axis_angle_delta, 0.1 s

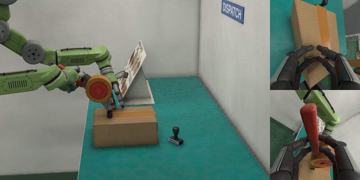R 349 59 274, 27 90 -33, 71 4 70, 15, tips 18 -17 146, 18 15 144, -18 16 144, -18 -15 146. L 519 131 122, 25 -57 -78, -19 -82 54, 7, tips 19 11 146, 18 -11 147, -18 -3 143, -18 12 147. Base. Camera 465 -1537 765, 7 94 -32, 100 -9 -2

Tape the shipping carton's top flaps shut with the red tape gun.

right position: -4.6 0.0 -0.7; rotation: 0.19 -0.96 0.18 2.5; gripper: 0.0; thumb: 0.0 2.7 -1.5; index: -0.1 -3.3 -1.8; middle: -0.1 -3.5 -2.0; ring: -0.1 3.7 -2.4
left position: -0.2 -0.3 -0.6; rotation: -0.64 0.76 0.12 0.2; gripper: 0.7; thumb: 0.0 0.0 0.0; index: 0.0 -0.1 0.0; middle: 0.0 -1.5 0.6; ring: 0.0 0.0 0.0
base: 0.0 0.0 0.0
